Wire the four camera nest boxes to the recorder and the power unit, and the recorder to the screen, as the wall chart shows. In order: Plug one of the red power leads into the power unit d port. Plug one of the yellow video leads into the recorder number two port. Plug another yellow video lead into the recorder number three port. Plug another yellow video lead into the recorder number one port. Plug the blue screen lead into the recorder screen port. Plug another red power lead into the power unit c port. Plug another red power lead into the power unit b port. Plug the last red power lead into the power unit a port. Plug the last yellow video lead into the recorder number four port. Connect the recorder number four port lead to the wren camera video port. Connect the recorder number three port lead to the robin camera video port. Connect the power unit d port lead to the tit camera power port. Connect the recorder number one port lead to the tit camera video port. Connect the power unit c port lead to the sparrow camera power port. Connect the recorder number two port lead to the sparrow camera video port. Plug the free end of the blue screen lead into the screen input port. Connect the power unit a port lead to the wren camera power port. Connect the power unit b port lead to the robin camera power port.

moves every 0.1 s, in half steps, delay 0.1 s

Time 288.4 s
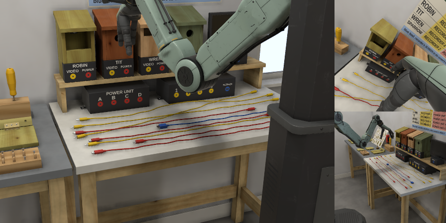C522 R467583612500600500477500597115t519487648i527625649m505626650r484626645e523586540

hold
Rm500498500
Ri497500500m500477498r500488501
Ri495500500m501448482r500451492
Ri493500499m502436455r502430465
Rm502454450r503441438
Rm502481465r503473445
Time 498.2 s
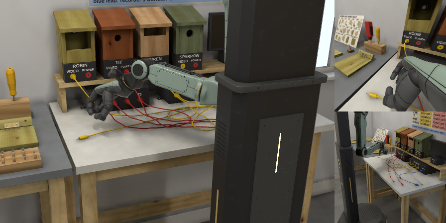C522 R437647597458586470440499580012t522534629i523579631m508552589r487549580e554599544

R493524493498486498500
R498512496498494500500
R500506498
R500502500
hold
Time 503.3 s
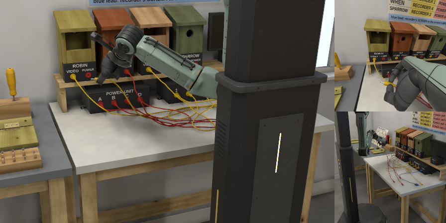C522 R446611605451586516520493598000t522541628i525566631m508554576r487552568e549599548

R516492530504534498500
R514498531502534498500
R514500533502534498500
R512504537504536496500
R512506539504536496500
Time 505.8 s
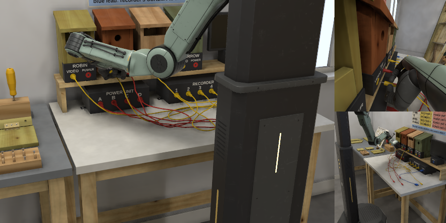C522 R453624655500586551594483529000t523541629i525566631m508554576r487552567e501585573

R498500504
R499500506
R499500506
R498498504
R496498504
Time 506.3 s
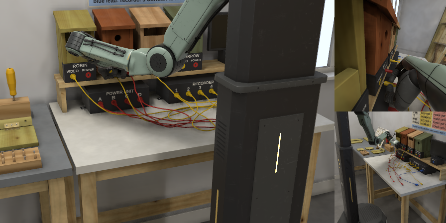C522 R452624657500586551594483530000t522541629i525566631m508554576r487552568e501584574

hold
R498498502
hold
R498498502
Rt501505498i501495497
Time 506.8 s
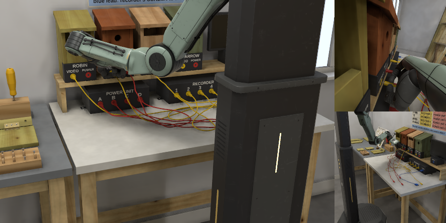C522 R452624657500586551594483530000t522541628i525566631m508554576r487552568e500584574

Rt501506497i501494496
Rt501507497i501493496
Rt501508496i501492495
Rt502511495i502489494m500500501
Rt503518491i504484489r500499500
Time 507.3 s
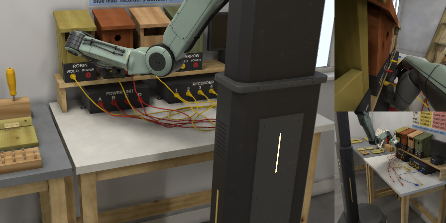C522 R452624657499586551594483530000t522541628i525566631m508554576r487552568e500584574

R498498504t503520490i504482488
R495498511t503521489i504481487
R494498515m500500499
R494500517r500501500
R494500517
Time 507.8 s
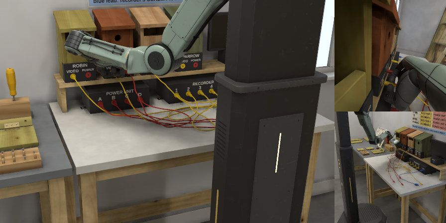C522 R451624658500586551594483530000t521542628i525566631m508554576r487551568e499583575

R495500513
R497500508500500500500t504515493i503484490
R500500500t502505498i501494497
R503500494t501500500i500501500
R505502489t500499500
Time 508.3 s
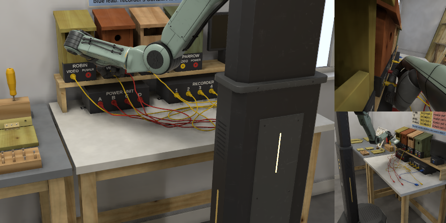C522 R451623659500586551594483530000t520542628i525566631m508554575r487552568e499583575

R504504485t500499500
R508506481t500499500i500501500
R508506479t501504499i500496498m500499514r500496512
R503504488t502510496i501491495m500499511r500497509
R500502498t503512495i502490494m500500503r500499502
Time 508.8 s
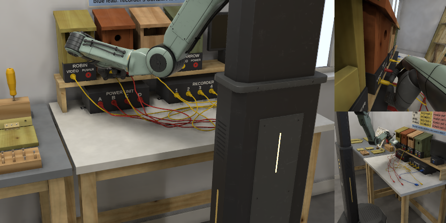C522 R452625655500586551594483530000t521542628i525566630m508552583r487549574e501585573

Rt502509496m500500496r500500497
Rt502509496i502491495r500500497
R496498504t502511495i502489494m500500496r500501497
R495498509t502513494i502487492r500501497
R493498513t502514493i502484490m500500496r500501497
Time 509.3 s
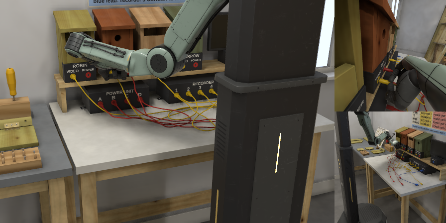C522 R452625655500586551594483529000t522546627i526566631m508552580r487550572e501585573

R490498517t503516492i502482489m500501497r500501497
R488498519t504517491i502480487
R486498522i503480487r500501498
R488498517t505517491i504480487m500501499
hold
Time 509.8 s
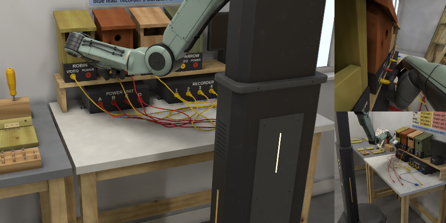C522 R452625656501586551594482529000t519547627i525566631m508553576r487551568e499584574

R493498511
R497500506
hold
hold
R497498506
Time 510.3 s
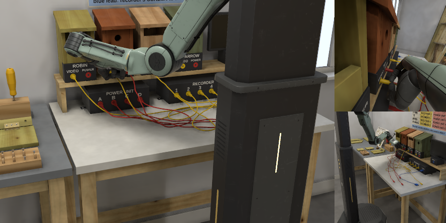C522 R452625656500586551594483529000t519547627i525566631m508554576r487551567e500584574

hold
hold
R496500504t505515492i504483489m500499501r500500501
R498500502t504504498i502494495m500499506r500498505
Rt503492501i499508498m500501509r500500508
R498498500t502487503i498513500m500499511r500498510
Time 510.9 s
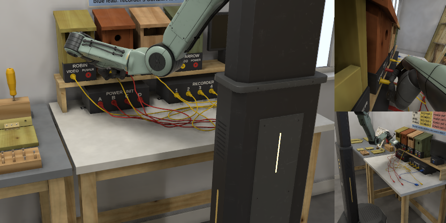C522 R452625656500586551594483529000t520547627i525566631m508553579r487550571e500584574

R504492496500498500500t502485504i497514501m499499508r500498508
R513484488t501491502i499508501m499500503r500498504
R532476478500496500500t501498499i500502500m500500502
R551470472500494500500t500501499i500499500
R574470476502494498500
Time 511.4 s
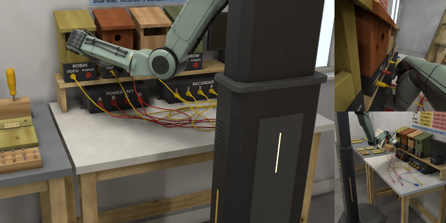C522 R455621653499586551593483531015t522532629i523580631m508553588r487548580e504587571

R589472484502494498500
R598478493502496498500
R600482499504500496500
R601486503506504497500
R601490505504508500500
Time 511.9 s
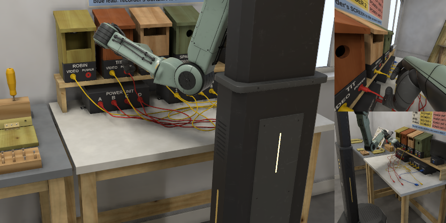C522 R481614649498585552592481535013t522533629i523579631m508552590r487548580e528597561

R601494505504514500500
R599496507504520500500
R600498509504524502500
R600500509504526504500
R598502509504528504500
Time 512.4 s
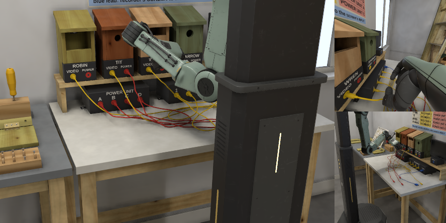C522 R510612651504584554596482520013t522533629i523579631m508552590r487548580e540599555

R600504511506532503500
R598506511506534503500
R598510509504536504500
R597512505504536504500
R597516501504536504500
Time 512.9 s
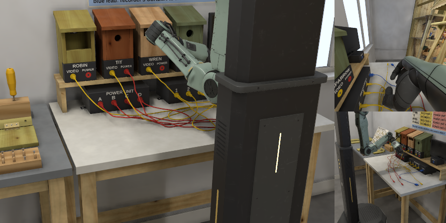C522 R535613653515582555599487493013t522533629i523579631m508552590r487548580e544599553

R594518497502536504500
R592520494502536504500
R590524492502538504500
R589526488502538504500
R587528486500536504500
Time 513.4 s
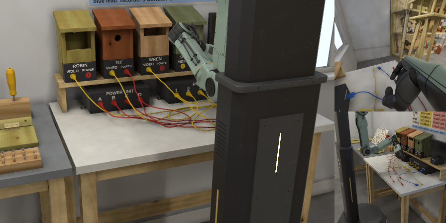C522 R562619651529582550591492460013t522533629i523579631m508552590r487548580e545599554

R587532482500536504500
R584534478500536504500
R582538477501536506500
R582540477501536506500
R580540477499536506500
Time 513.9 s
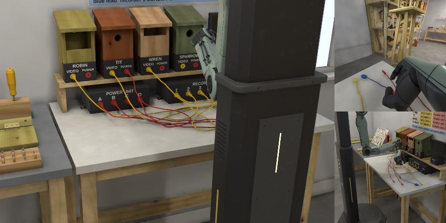C522 R588629644540583538571498429013t522533629i523579631m508552590r487548580e547599558

R576544477498536504500
R574548480500536504500
R570552482500536504500
R564554483500534502500
R549548488498530500500
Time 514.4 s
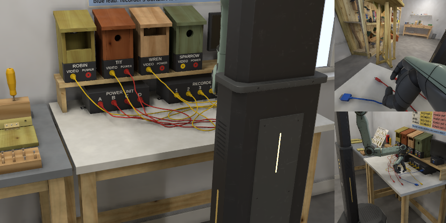C522 R609642638547585523544501410013t522533629i523579631m508552590r487548580e551597567

R532538494498522500500
R518524498500514500500
R508514497
R502504500500502500500
R500500500
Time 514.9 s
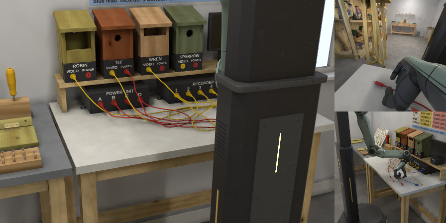C522 R616650636549586516530500405013t522533629i523579631m508552590r487548580e553596573

hold
hold
R514506502500506500500
R528514503500512500500
R539522506498516500500
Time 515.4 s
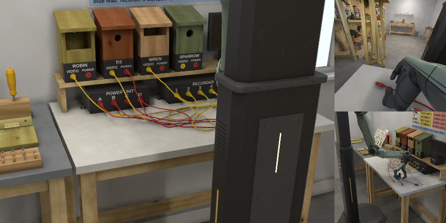C522 R619652636550586513525500403013t522533629i523579631m508552590r487548580e555595576

R543528507500516500500
R533528504500512502500
R516524502500508502500
R506518499
R502514500t500501500i500498500
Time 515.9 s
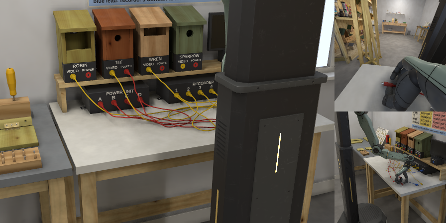C522 R626659637551586508515500401013t522533629i523579631m508552590r487548580e560592584

R500510500t500504500i501495500
R500506500i501495500
Rt500504500i501495500
Ri500495500
Ri500495500
